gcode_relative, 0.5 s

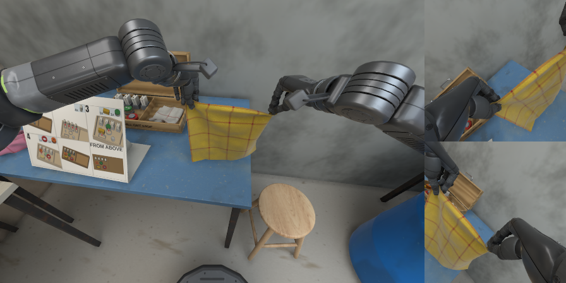R 497 -173 289, 36 14 -92, 90 20 38, 0, tips 18 42 125, 25 48 125, 8 49 126, -10 43 56, -22 42 51. L 532 58 282, 13 -4 -99, -95 27 -13, 0, tips 15 -42 125, 24 -50 126, 4 -50 126, -13 -47 121, -28 -49 109. Base. Head 0 42. Camera 114 -1 561, 69 0 -72, 0 -100 0

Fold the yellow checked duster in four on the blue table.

T1 G91 G1 X-5.9 Y3.1 Z-11.3 A8.2 B12.9 C-4.2 S0.0
T2 G91 G1 X-7.0 Y-2.1 Z-10.9 A0.7 B2.1 C-0.8 S0.0
